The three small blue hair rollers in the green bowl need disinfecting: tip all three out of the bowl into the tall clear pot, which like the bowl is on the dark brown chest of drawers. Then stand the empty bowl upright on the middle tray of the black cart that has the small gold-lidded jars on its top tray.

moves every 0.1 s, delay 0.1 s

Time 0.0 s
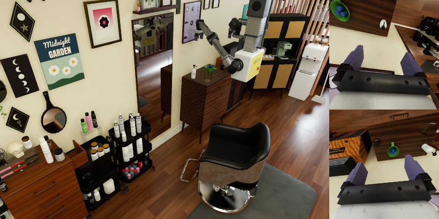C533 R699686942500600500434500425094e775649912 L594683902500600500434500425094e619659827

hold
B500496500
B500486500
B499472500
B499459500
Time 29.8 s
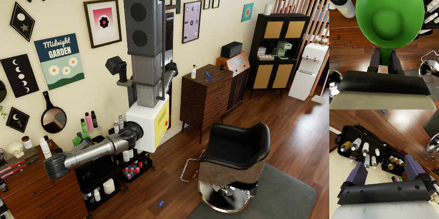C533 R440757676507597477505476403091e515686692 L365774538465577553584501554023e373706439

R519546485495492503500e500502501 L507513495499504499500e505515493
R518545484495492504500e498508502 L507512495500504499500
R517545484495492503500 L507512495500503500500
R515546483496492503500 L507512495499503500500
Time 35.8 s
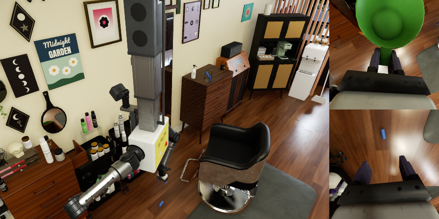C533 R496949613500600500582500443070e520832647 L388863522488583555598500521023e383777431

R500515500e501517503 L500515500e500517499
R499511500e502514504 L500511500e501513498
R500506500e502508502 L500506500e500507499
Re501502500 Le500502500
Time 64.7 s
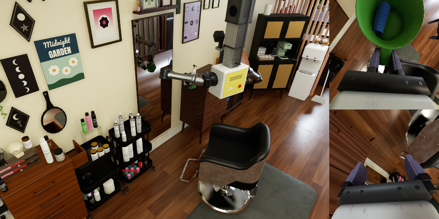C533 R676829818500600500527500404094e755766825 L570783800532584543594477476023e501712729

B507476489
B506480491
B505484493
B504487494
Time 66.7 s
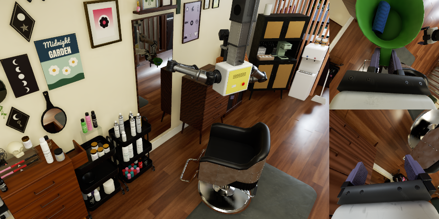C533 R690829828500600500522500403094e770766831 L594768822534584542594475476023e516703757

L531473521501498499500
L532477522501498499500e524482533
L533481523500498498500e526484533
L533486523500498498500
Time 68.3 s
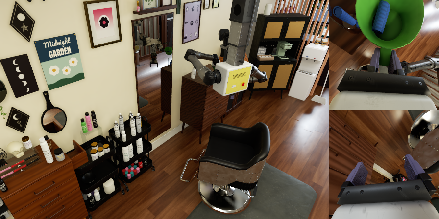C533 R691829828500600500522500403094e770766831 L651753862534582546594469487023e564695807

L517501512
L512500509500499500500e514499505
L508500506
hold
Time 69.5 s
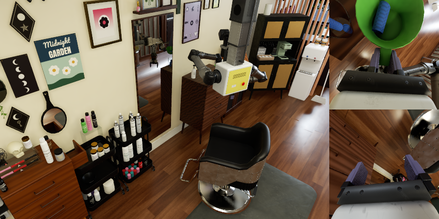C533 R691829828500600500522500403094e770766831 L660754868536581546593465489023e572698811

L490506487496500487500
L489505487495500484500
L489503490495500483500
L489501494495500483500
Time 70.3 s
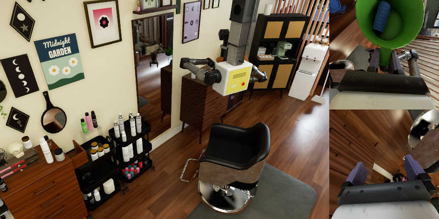C533 R691829828500600500522500403094e770766831 L651756861571561535566425498023e548721801

L490495504495500482500
L490494504494500483500
L490494503494500483500
L489495503495500482500
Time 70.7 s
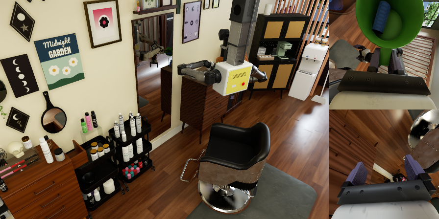C533 R691829828500600500522500403094e770766831 L647754862584545531546411504023e544734797

L490495504495500482500
L489495504495500482500
L489495504495500482500e505535488
L489497504494500483500
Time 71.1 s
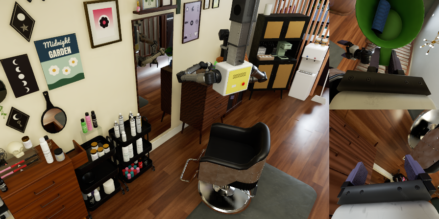C533 R691829828500600500522500403094e770766831 L642752863593523528521403511023e544752791

L489497504494500483500
L489498504495500482500
L490498503495500484500
L491499503496500487500
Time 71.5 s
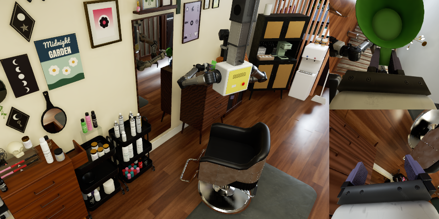C533 R691829828500600500522500403094e770766831 L636751865596497527491402520023e549769785

L493499503497500491500e513520494
L496500501498500494500e511516495
L499500500
L500500500500500499500
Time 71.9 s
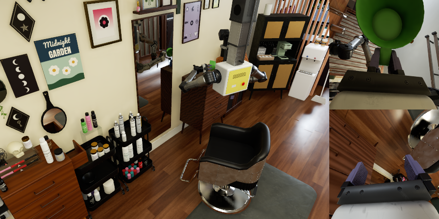C533 R691829828500600500522500403094e770766831 L634751866595487528480405524023e553775783

L500500501
hold
L501499500
L504498498501500503500
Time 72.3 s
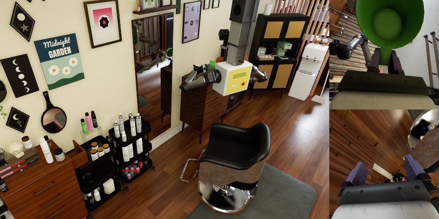C533 R691829828500600500522500403094e770766831 L633751866595486528479405524023e553776783

L507496497503500507500
L511494495505500513500
L514492493506500518500
L507493490507499522500
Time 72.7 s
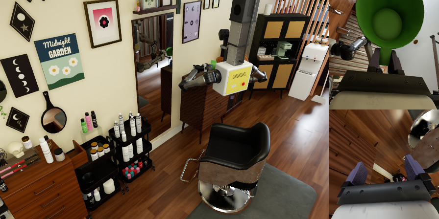C533 R691829828500600500523500403094e770766831 L637749865596496527490403521023e550770785

L496496486508499525500e469447505
L481501482509498526500e464445495
L468504480509498526500e464449485
L460507479509498525500e466455477
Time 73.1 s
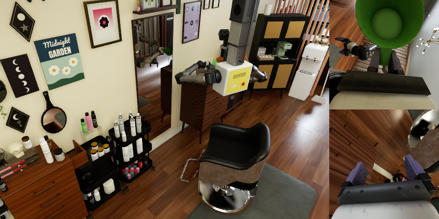C533 R691829828500600500522500403094e770766831 L635747859591527531525404509023e537749787

L457508478509497525500e470461473
L455508478509497526500e472464470
L454507479508497526500
L454507479508497525500
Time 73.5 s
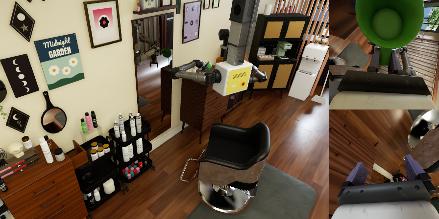C533 R691829828500600500523500403094e770766831 L617751849573555540560420499023e523730775

L454507479509497525500
L454507479509497525500
L454506479509497525500
L454506479509497526500
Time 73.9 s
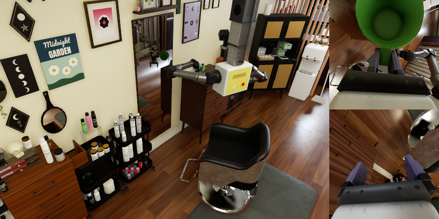C533 R691829828500600500522500403094e771766832 L596754840546572552586449494023e515721760

L455505479509497525500e491490467
L459504481508497522500
L465504484506497519500
L475503489504498514500
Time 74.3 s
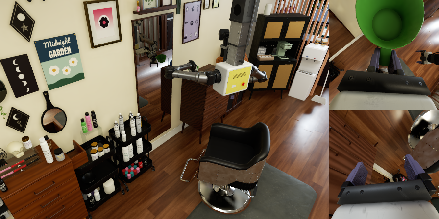C533 R690829828500600500523500403094e770766831 L577756830516576563599484494023e511718744

L485501493503499509500
L493500497
L498500499
L500500500500500500500
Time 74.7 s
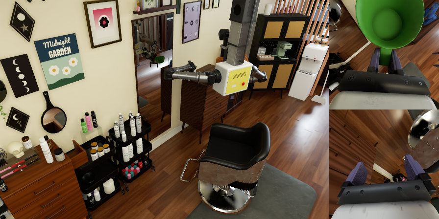C533 R691829828500600500523500403094e770766831 L569756827503574567600499496023e510718738

hold
hold
B499503502
B498507504
B496511507
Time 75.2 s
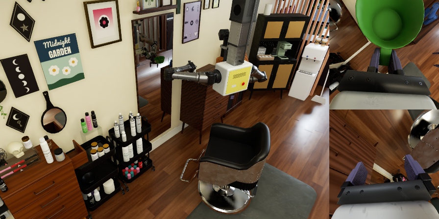C533 R690829828500600500523500403094e770766831 L569757826503574567600499496023e509718738

B494516510
B493521513
B492525516
B491529519
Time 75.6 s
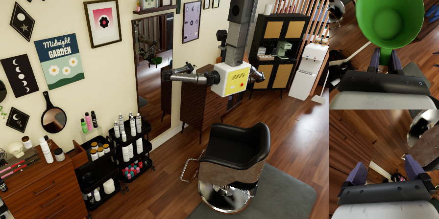C533 R681829823500600500526500403094e763766829 L560757817501575567600499500023e505718728

L499500500 B490534522
B489539524
B489543526
B489548528
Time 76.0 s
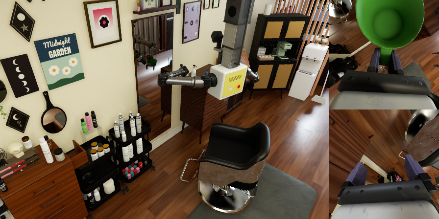C533 R664829813500600500533500406094e746766825 L544757798496575567600499507023e495718707

B489551530
B489555533
B490559535
B491562536
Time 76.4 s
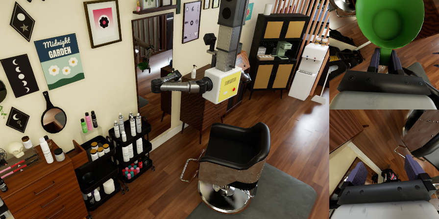C533 R636829795500600500543500410094e713766815 L518757767489575566598499518023e478718668

B492565537
B494567538
B496569539
B498572540
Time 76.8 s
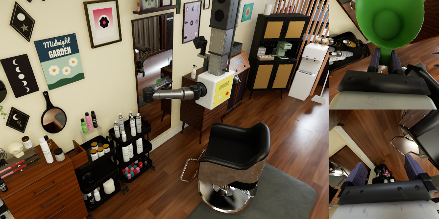C533 R609829776500600500552500415094e688766806 L494757737482575564596499528023e467718639

B501572540
B503573541
B504574542
B507573541
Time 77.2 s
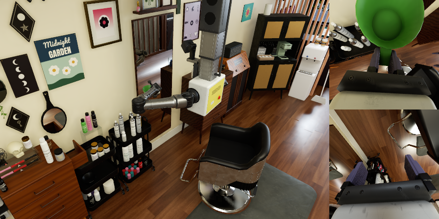C533 R576829753500600500562500422094e651766792 L467757699474574562592499539023e453718599

B510572540
B511570540
B513568540
B515566539
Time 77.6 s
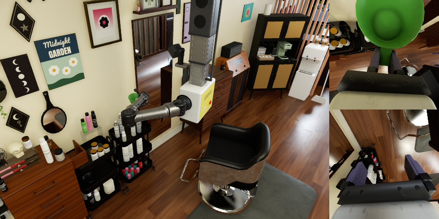C533 R539829724500600500573500431094e604766771 L438757656466575557585499552023e438718550

B516563537
B517559535
B518556534
B519553532
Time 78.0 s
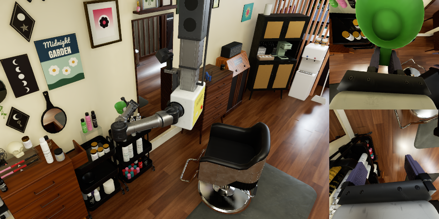C533 R514829704500600500579500439094e578766759 L420757626460575554580499560023e431718524

B518548530
B518544528
B518540526
B516536524
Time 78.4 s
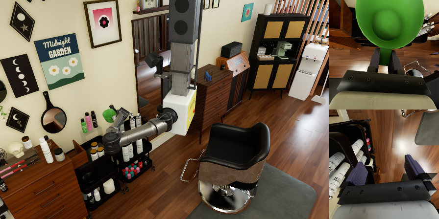C533 R491829685500600500584500446094e549766745 L405757599456575550574499567023e425718497

B515531521
B514527518
B512523516
B510518513
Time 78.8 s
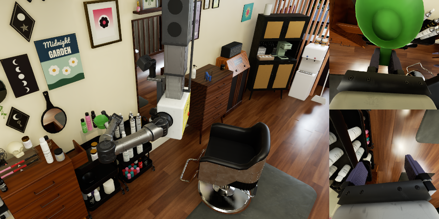C533 R476829672500600500587500451094e529766734 L395757580453574547570499571023e421718479

B508514510
B505510507
L501500501 B503506504
hold
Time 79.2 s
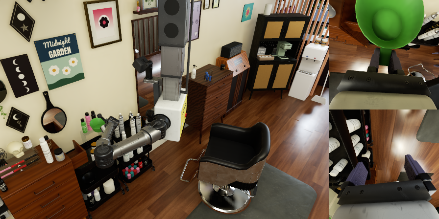C533 R469829665500600500589500454094e519766729 L391756572451575546568499573023e420718470

L500500501500500501500
hold
hold
hold
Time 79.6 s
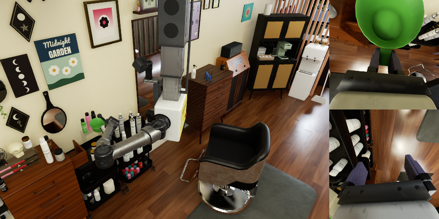C533 R469829666500600500589500454094e518766728 L391757572451574545568500573023e420718470

hold
hold
hold
R500501500 L500501500
R500504500e500504500 L500504500e500504500
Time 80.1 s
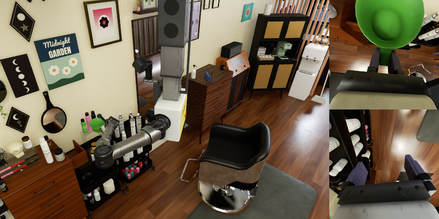C533 R469829665500600500589500454094e518766728 L391757572451574545568500573023e420718470

R500508500e500508500 L500507500e500508500
R500510500e500511500 L500510500e500511500
R500513500e500514500 L500513500e500513500
R500517500e500517500 L500517500e500517500
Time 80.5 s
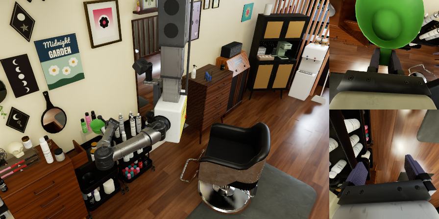C533 R469833665500600500589500454094e518769728 L391760572451574545568500574023e420721470

R500519500e500519500 L500519500e500519500
R500522500e500520500 L500521500e500521500
R500525500e500522499 L500525500e500523500
R500523500e500522499 L500524500e500522500
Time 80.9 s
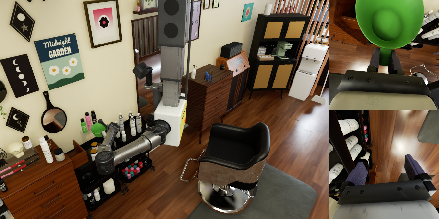C533 R469842666500600500589500454094e518777728 L391770572451574545568500573023e420729470

R500521500e500521500 L500521500e500521500
R500521500e500521500 L500521500e500521500
R500520500e500521500 L500520500e500521500
R500521499e500521500 L500521500e500522500
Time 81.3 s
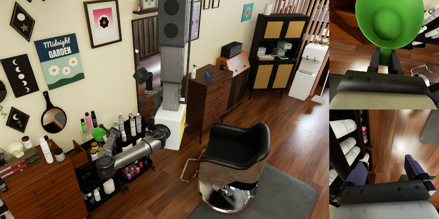C533 R469852666500600500589500454094e518787728 L391780572451574545568500574023e420739470

R500521500e500521500 L500520500e500521500
R500520500e500521500 L500520500e500520500
R500520500e500521500 L500521500e500521500
R500522500e500521500 L500522500e500522500
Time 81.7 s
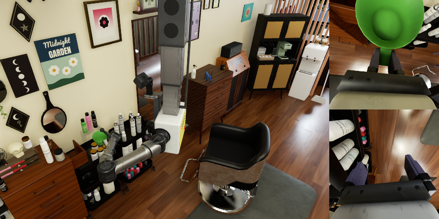C533 R469861665500600500589500454094e519796728 L391789572451574545568500574023e420748470

R500521500e500521500 L500520500e500521500
R500521500e500521500 L500521500e500521500
R500520500e500521500 L500520500e500521500
R500522500e500521500 L500521500e500521500
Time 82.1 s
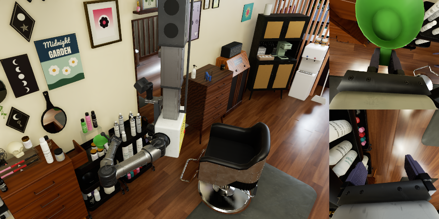C533 R469870665500600500589500454094e519805728 L391798572451574545568500573023e420758470

R500521500e500521500 L500521500e500521500
R500520500e500521500 L500520500e500520500
R500521500e500521500 L500521500e500521500
R500521500e500521500 L500521500e500521500
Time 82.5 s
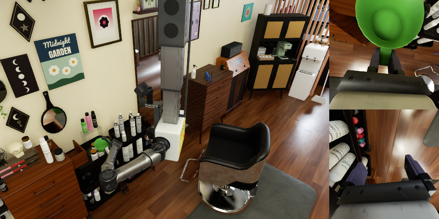C533 R469880665500600500589500454094e519815728 L391807572451574545568500574023e420767470

R500521500e500521500 L500522500e500522500
R500520500e500521500 L500520500e500521500
R500521500e500521500 L500521500e500521500
R500520500e500521500 L500520500e500520500
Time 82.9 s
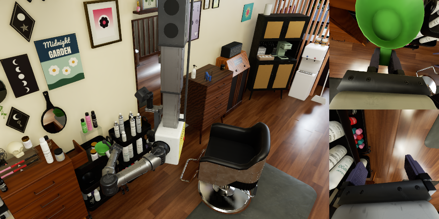C533 R469889665500600500589500454094e519824728 L391817572451574545568500574023e420776470

R499521500e500521500 L500520500e500521500
R500520500e500520500 L500519500e500520500
R500520500e500520500 L500520500e500521500
R500520500e500520500 L500520500e500521500
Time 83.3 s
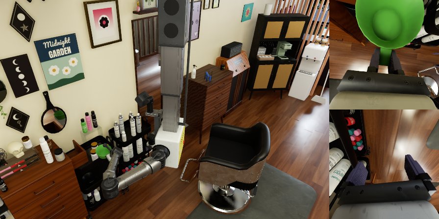C533 R469898665500600500589500454094e519833728 L391826572451574545568500573023e420785470

R500521500e500520500 L500521500e500520500
R500520500e500520500 L500520500e500519500
R500519500e500520500 L500519500e500520500
R500520500e500520500 L500520500e500521499
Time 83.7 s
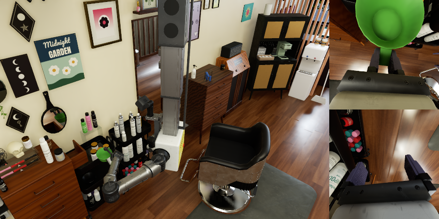C533 R469907665500600500589500454094e519842728 L391835572451574545568500574023e420794470

R500520500e500520500 L500520500e500520499
R500519500e500520500 L500519499e500519499
R500520500e500521500 L500520499e500520500
R500521500e500521500 L500521500e500521500
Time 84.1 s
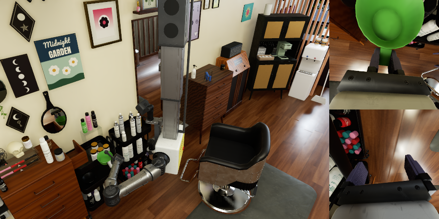C533 R469917665500600500589500454094e519853728 L391845572451574545568500574023e420805470

R500521500e499520500 L500520500e500521500
R500519500e499519500 L500518500e500520500
R500515500e500518501 L500515500e500518500
R500512500e500516501 L500513500e500515500
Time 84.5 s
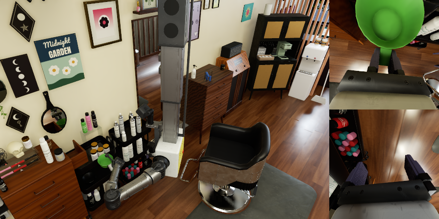C533 R469925665500600500589500454094e518860728 L391852572451574545568500574023e420812470

R499509500e500511501 L500509500e500510500
R499506500e500506500 L500505500e500506500
hold
hold
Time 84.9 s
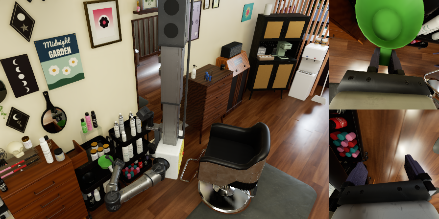C533 R469928665500600500589500454094e518865728 L391856572451574545568500574023e420817469

L500501500
hold
hold
L500507502501500501500
L502515504
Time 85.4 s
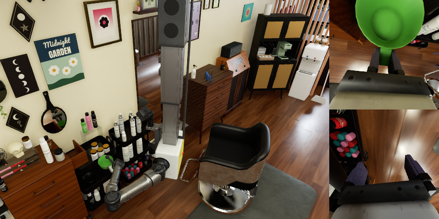C533 R469928665500600500589500454094e518865728 L391856572451574545568500573023e420817469

L505526507503500503500
L508536511504500504500
L511545516504500505500
L514550520505500506500
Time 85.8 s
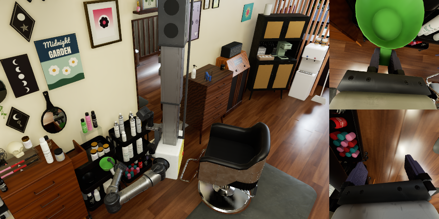C533 R469928665500600500589500454094e518865728 L394869576447570549568500574023e417829473

L515552522506500506500
L512549522506500505500
L506545523505501505500
L497541525504500505500
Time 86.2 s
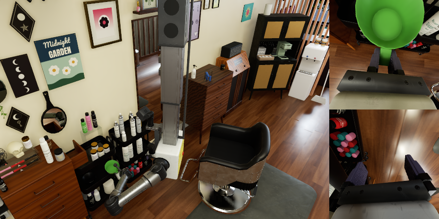C533 R469928665500600500589500454094e518865728 L399889584442562553568500574023e417845480

L488534528504500504500
L480528530504500504500
L474522530503500504500
L472517530504500504500
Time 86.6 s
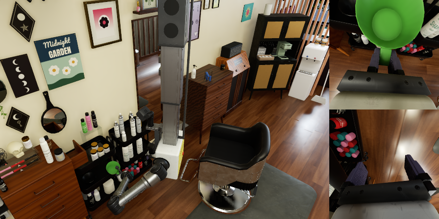C533 R469928665500600500589500454094e518865728 L394905596439555557568500573023e416859491

L470512530504500505500
L469508529504500505500
L469506528503500504500
L469507527502500502500
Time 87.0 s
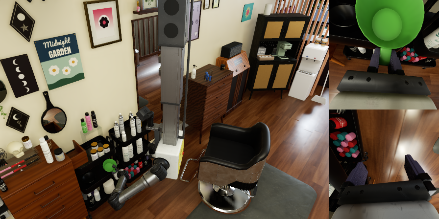C533 R469928665500600500589500454094e518865728 L382911610436547560568500573023e414865504

L471507526500500500500
L473508524498500498500
L475510522495500495500
L477511520493500493500
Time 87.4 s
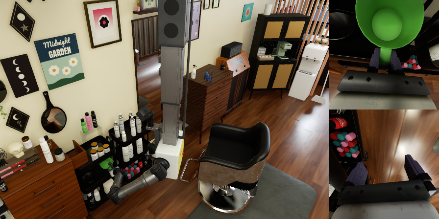C533 R469928665500600500589500454094e518865728 L370915621436547560568500573023e410866517

L479510519492500491500
L481511517491500490500
L483511515490500490500
L486511514491500491500
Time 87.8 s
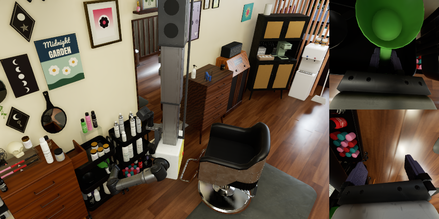C533 R469928665500600500589500454094e518865728 L360921629443562554568500573023e405858532

L489511511492499492500
L492513507492499492500
L496514504493500492500
L498513502494500493500
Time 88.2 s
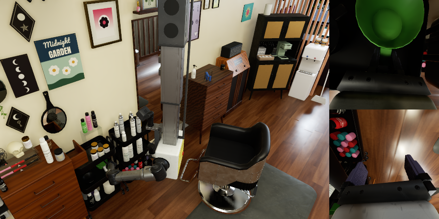C533 R469928665500600500589500454094e518865728 L355926634452576544568500573023e403851548

L499511500495500495500
L500509500497500497523e502500511
L500507500498500498500
L500503500
